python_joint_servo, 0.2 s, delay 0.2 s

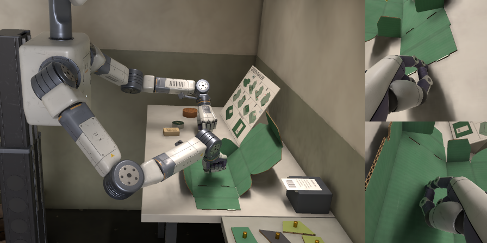R joints 38 24 -45 86 62 -63 -37, 571 -52 9, 10 3 -99, 32 95 6, 0, tips 32 78 94, 28 108 122, 5 40 64, -10 38 59, -22 38 54. L joints 44 44 -37 58 94 -81 -83, 583 353 7, 1 -4 -100, -19 98 -5, 0, tips 32 -78 94, 28 -106 123, 5 -40 64, -10 -38 59, -22 -38 55. Torso joints 694. Base. Camera 348 -1442 745, 7 93 -35, 100 -6 5
right.servo_j([0.672, 0.420, -0.783, 1.509, 1.076, -1.108, -0.650])
right.gripper.move(0.000)
right.move_thumb(0.032, 0.078, 0.094)
right.move_index(0.028, 0.108, 0.122)
right.move_middle(0.005, 0.040, 0.064)
right.move_ring(-0.010, 0.038, 0.059)
right.move_little(-0.022, 0.038, 0.054)
left.servo_j([0.770, 0.764, -0.642, 1.018, 1.640, -1.405, -1.448])
left.gripper.move(0.000)
left.move_thumb(0.032, -0.078, 0.094)
left.move_index(0.028, -0.106, 0.123)
left.move_middle(0.005, -0.040, 0.064)
left.move_ring(-0.010, -0.038, 0.059)
left.move_little(-0.022, -0.038, 0.055)
torso.move(0.694)
base.move(0.000, 0.000, 0.000)

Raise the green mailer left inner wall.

right.servo_j([0.678, 0.415, -0.797, 1.492, 1.063, -1.122, -0.650])
right.move_index(0.029, 0.101, 0.124)
right.move_ring(-0.010, 0.038, 0.058)
right.move_little(-0.022, 0.038, 0.055)
left.servo_j([0.735, 0.679, -0.518, 0.748, 1.833, -1.472, -1.728])
left.move_thumb(0.032, -0.078, 0.095)
left.move_index(0.030, -0.114, 0.120)
left.move_middle(0.005, -0.039, 0.064)
left.move_ring(-0.010, -0.038, 0.060)
